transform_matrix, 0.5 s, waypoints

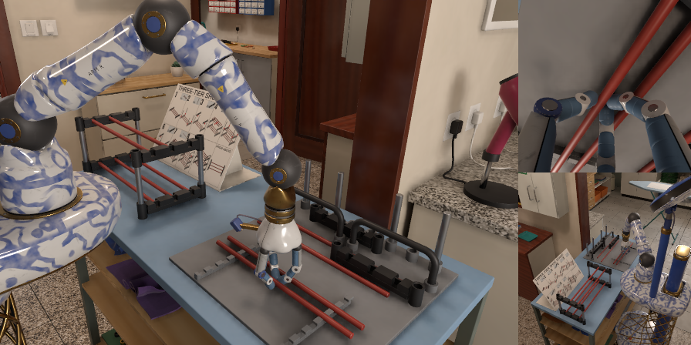R 388 -378 829, 0 -1 -100, 100 0 0, 8, tips 0 -17 146, 9 6 144, -5 6 146. Base. Camera -102 -852 1366, 62 68 -40, 74 -67 2
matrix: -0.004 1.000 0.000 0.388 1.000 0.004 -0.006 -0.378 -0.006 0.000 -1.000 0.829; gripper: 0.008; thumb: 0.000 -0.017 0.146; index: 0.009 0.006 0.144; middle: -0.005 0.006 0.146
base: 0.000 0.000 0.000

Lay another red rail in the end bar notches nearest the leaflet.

matrix: -0.004 1.000 0.000 0.388 1.000 0.004 -0.006 -0.378 -0.006 0.000 -1.000 0.843; gripper: 0.000; thumb: 0.000 -0.002 0.139; index: -0.003 -0.002 0.136; middle: 0.011 -0.008 0.134
